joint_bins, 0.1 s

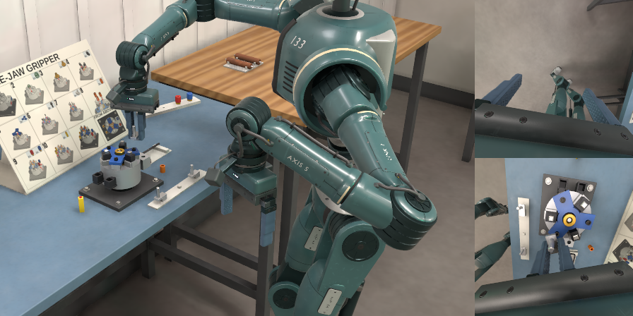R joints 93 25 -103 87 -86 79 -14, 494 -92 151, -1 1 -100, 97 -24 -1, 15. L joints -44 66 64 135 91 -115 61, 232 420 238, -1 0 -100, 58 -82 0, 110. Torso joints 482. Base. Camera 273 1456 945, -2 -87 -48, -100 1 3

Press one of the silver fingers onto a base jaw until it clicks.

127 124 129 114 130 130 110 15 128 128 128 128 128 128 128 255 128 128 128 128
